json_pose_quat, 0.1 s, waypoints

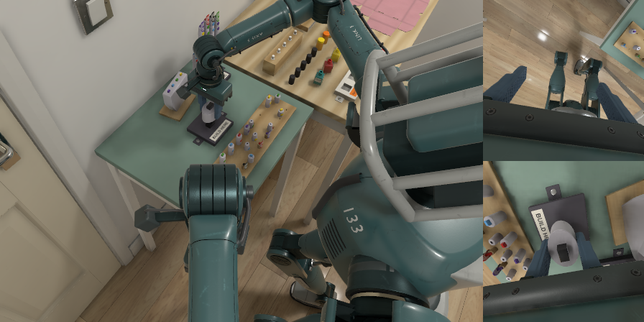R 468 -312 74, 0 -1 -100, 95 -32 0, 39. L 316 156 310, 0 0 -100, 0 -100 0, 110. Base. Camera 259 336 877, 9 -53 -84, -97 -25 5
{"right": {"position": [0.468, -0.312, 0.074], "rotation": [0.004, 0.812, 0.584, -0.002], "gripper": 0.039}, "left": {"position": [0.316, 0.156, 0.310], "rotation": [0.001, 1.000, 0.001, 0.000], "gripper": 0.110}, "base": [0.000, 0.000, 0.000]}

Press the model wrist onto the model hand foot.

{"right": {"position": [0.469, -0.313, 0.070], "rotation": [0.004, 0.812, 0.584, -0.003], "gripper": 0.030}, "base": [0.001, 0.001, 0.000]}
